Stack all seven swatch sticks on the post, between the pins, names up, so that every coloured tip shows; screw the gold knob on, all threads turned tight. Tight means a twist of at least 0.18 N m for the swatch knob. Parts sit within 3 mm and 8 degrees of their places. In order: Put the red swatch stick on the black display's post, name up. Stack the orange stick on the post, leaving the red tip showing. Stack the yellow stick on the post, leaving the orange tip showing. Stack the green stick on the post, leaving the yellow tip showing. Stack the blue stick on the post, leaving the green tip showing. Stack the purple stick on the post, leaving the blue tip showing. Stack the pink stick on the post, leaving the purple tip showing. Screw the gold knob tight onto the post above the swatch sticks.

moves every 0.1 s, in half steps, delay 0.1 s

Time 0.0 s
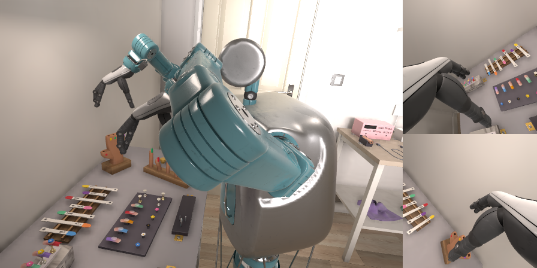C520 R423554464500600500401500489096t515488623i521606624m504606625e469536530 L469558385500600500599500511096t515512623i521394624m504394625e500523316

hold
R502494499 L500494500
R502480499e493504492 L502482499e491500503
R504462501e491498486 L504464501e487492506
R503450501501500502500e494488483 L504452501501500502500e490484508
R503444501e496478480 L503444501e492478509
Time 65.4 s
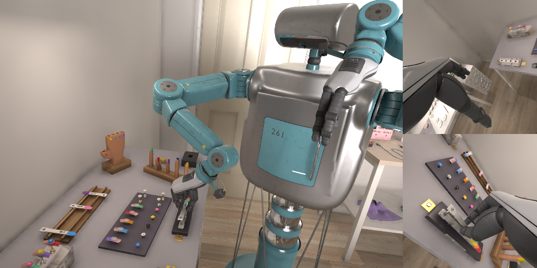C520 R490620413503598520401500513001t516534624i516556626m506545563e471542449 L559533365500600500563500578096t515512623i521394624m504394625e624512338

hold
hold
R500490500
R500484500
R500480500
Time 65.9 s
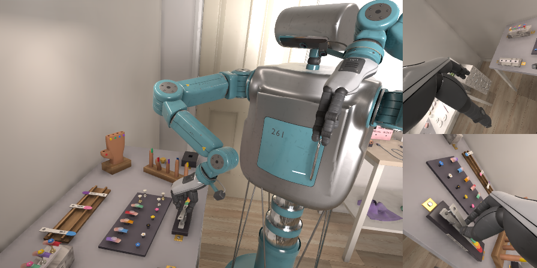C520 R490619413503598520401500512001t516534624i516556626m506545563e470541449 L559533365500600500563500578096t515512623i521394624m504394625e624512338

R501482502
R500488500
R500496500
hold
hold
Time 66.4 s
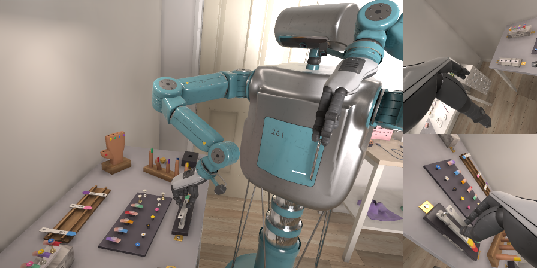C520 R490616413503598520401500512001t516534624i516556626m506545563e470540450 L559533365500600500563500578096t515512623i521394624m504394625e624512338

R500504500500494500500
R500508500500492500500
R500510500500494500500
R500512500
R500516500
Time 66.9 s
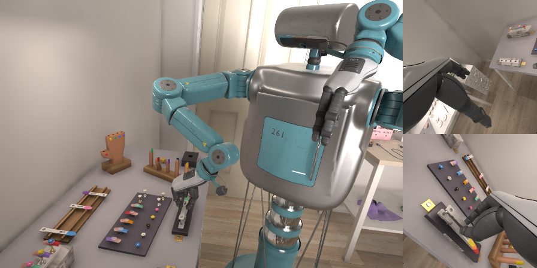C520 R490618413502598520400500508001t516534624i516556626m506545563e470541450 L559533365500600500563500578096t515512623i521394624m504394625e624512338

R500516500
R500510500
hold
hold
R500504500
R500508500
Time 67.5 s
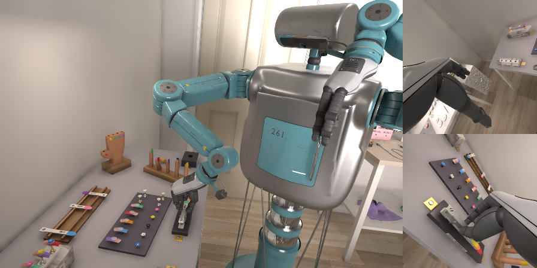C520 R490620413502598520400500508001t516534624i516556626m506545563e470543449 L559533365500600500563500578096t515512623i521394624m504394625e624512338

R502512499
R502512499e503500495
R500510500
R500506500t500507498i501492497
R500504500t500502499i500497499
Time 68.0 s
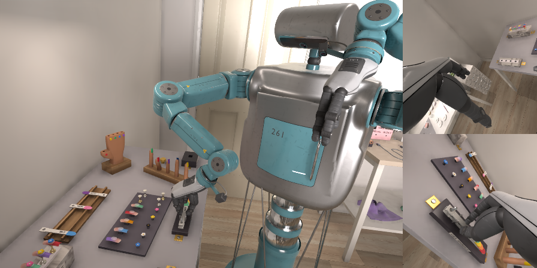C520 R490623413502598520400500508001t516534624i516556626m506545563e471543449 L559533365500600500563500578096t515512623i521394624m504394625e624512338

Rt500499500i500501500
Rt500499500i500502500
Rt501498500i500502500
Rt500498500i499503500
Rt500495500i499507500m500500502
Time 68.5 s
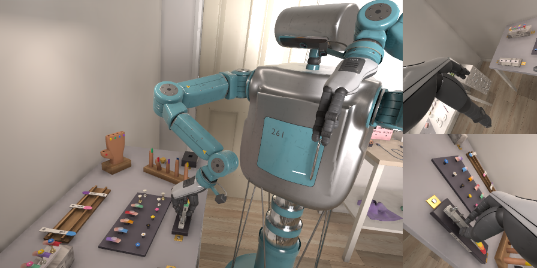C520 R490623413502598520400500508004t516532624i516558626m506545563e471543449 L559533365500600500563500578096t515512623i521394624m504394625e624512338

Rt499495500i499508499m500498504
Rt500497500m500499507
Rt499500500i500503499m500500504
R500498500t500501500m500500503
R500492500m500500502
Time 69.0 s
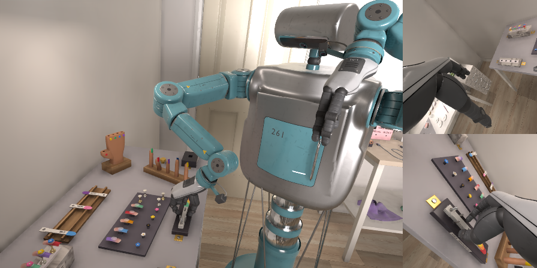C520 R490623413502598520400500508012t515527624i515566625m507544569e471543449 L559533365500600500563500578096t515512623i521394624m504394625e624512338

R500482500i500499500
R497466499500498500500m500500502
R491454497501494502500m500500502
R470454491503484501500m500500502
R449462486502474499500m500500502
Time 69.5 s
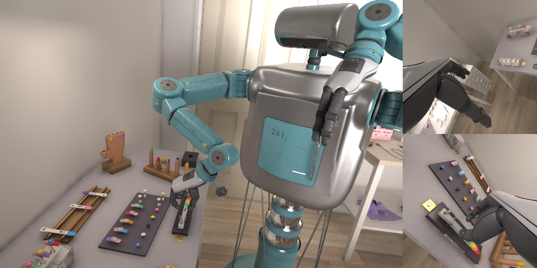C520 R489615412500598520400499505011t515528624i515565625m507543571e469538451 L559533365500600500563500578096t515512623i521394624m504394625e624512338

R437476481502468499500m500500502
R434490480504464501500e485470530
R432498479504464501500m500501502e487472530
R432498479503464501500
R432500480503464501500
